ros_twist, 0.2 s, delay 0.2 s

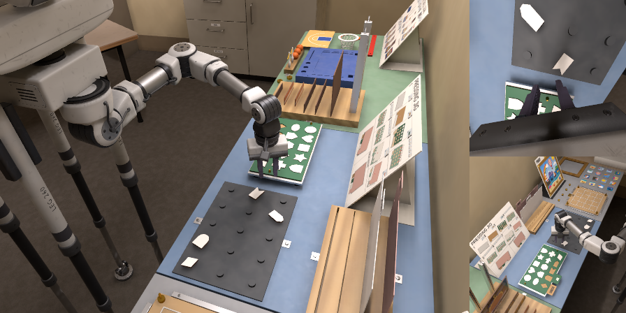R 645 194 71, 1 0 -100, -89 -46 -1, 32. Base. Camera 896 -564 786, -33 70 -63, 93 37 -8

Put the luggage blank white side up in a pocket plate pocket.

twist: {linear: {x: 0.096, y: -0.190, z: -0.045}, angular: {x: -0.01, y: 0.01, z: 0.99}}
gripper: {position: 0.035}
cmd_vel: {linear: {x: 0.000, y: 0.000}, angular: {z: 0.00}}
